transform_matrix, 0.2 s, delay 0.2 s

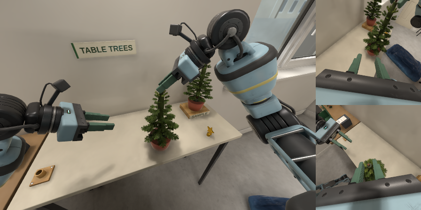R 526 -105 1120, 29 61 -74, 91 -42 1, 26. L 497 85 1028, 34 -74 -58, -91 -42 1, 40. Base. Head -13 37. Camera 211 -19 1290, 78 -18 -60, -22 -97 0
right matrix: 0.308 0.907 0.286 0.526 0.675 -0.420 0.607 -0.105 0.671 0.006 -0.742 1.120; gripper: 0.026
left matrix: 0.245 -0.909 0.337 0.497 -0.523 -0.417 -0.743 0.085 0.816 0.006 -0.578 1.028; gripper: 0.040
base: 0.000 0.000 0.000
head: -0.225 0.647

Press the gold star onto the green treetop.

right matrix: 0.310 0.907 0.284 0.524 0.675 -0.420 0.607 -0.110 0.670 0.003 -0.742 1.133
left matrix: 0.245 -0.909 0.336 0.496 -0.522 -0.416 -0.744 0.085 0.817 0.007 -0.577 1.028
head: -0.225 0.650
